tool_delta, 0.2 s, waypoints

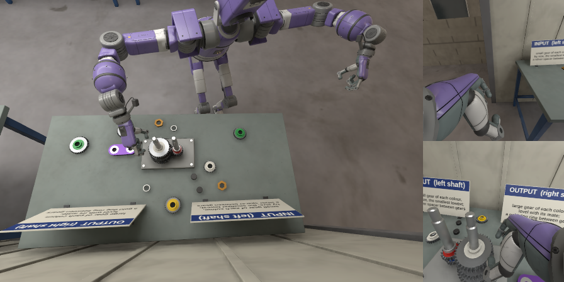R -227 816 283, 49 87 -4, -8 0 -100, 28, tips 16 17 107, 17 77 107, 6 43 72, -10 40 64. L 670 761 590, -46 87 -17, -34 0 94, 27, tips 17 -18 107, 17 -76 107, 7 -44 74, -10 -41 66. Base. Camera 944, 6 93 35, 100 -6 0

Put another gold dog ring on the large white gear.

R501500500500500500501t501500500i500500500m500501502r500500501 L500500500500500500501t500500500i500500500m500500499r500500500 B500500500
